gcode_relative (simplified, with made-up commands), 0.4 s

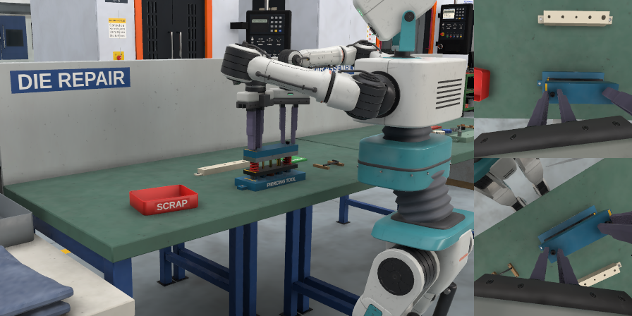R 449 -5 134, 0 0 -100, 70 71 0, 22. L 467 143 134, 0 0 -100, 4 -100 0, 22. Base. Camera -593 1431 448, 65 -73 -21, -75 -66 1

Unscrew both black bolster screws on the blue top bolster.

T1 G91 G1 X0.1 Y0.1 Z0.4 A0.1 B-0.1 C-38.2 S7.1
T2 G91 G1 X0.1 Y0.1 Z0.5 A0.0 B-0.2 C-38.4 S7.5
